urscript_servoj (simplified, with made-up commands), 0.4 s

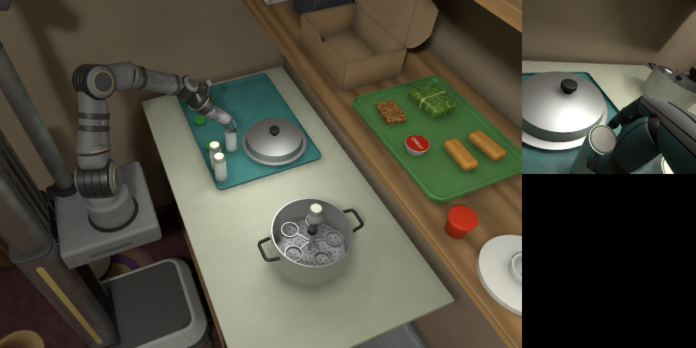R joints -72 31 -43 106 -30 39 125, 502 179 916, 30 17 -94, 50 -87 0, 22, tips 12 15 104, 13 61 105, 6 36 60. Torso joints 518. Base. Camera 192 -879 1952, 24 60 -76, 93 -38 -1
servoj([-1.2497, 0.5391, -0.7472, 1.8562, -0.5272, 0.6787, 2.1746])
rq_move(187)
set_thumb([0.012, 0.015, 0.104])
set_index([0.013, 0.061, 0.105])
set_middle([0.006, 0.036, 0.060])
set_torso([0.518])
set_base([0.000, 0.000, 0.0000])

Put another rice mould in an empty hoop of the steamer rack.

servoj([-1.2538, 0.3585, -0.8197, 1.8839, -0.5827, 0.7753, 2.0858])
rq_move(235)
set_thumb([0.015, 0.032, 0.101])
set_index([0.015, 0.044, 0.101])
set_middle([0.006, 0.036, 0.055])
set_base([0.000, 0.000, 0.0003])
